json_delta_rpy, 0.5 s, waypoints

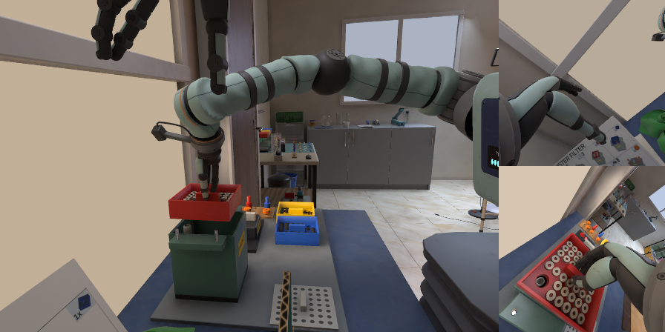R 612 -88 222, 7 12 -99, 0 -99 -12, 8, tips 13 29 104, 20 49 105, 5 49 105. L 537 241 444, 34 0 -94, -94 0 -34, 81, tips 13 10 103, 18 -89 104, 3 -90 105. Base. Camera 426 501 413, 15 -96 -22, -99 -15 -4

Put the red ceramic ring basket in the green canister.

{"right": {"position": {"x": 1.1, "y": -3.6, "z": -16.7}, "rotation": {"roll": -2.2, "pitch": 2.3, "yaw": 1.7}, "grip": 0.00, "thumb": {"thumb_x": 0.3, "thumb_y": 8.7, "thumb_z": -2.5}, "index": {"index_x": -1.0, "index_y": -4.7, "index_z": -1.7}, "middle": {"middle_x": -0.3, "middle_y": -5.6, "middle_z": -2.7}}, "left": {"position": {"x": 0.0, "y": -0.1, "z": 0.0}, "rotation": {"roll": 0.1, "pitch": 0.0, "yaw": 0.0}}, "base": {"forward": 0.2, "left": -0.1, "turn_left": 0.0}}
